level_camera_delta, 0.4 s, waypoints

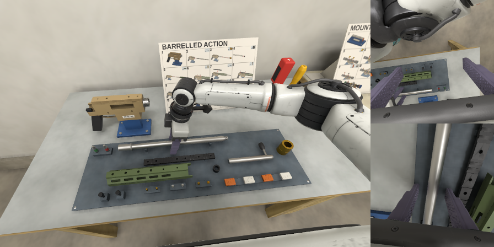R -48 523 321, -19 98 -2, 10 0 -99, 56. L -265 136 -7, 0 100 0, -99 0 -10, 128. Base. Head -6 51. Camera 1345, 0 78 63, 100 0 0

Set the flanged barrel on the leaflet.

R501501500500500500444 L500500500
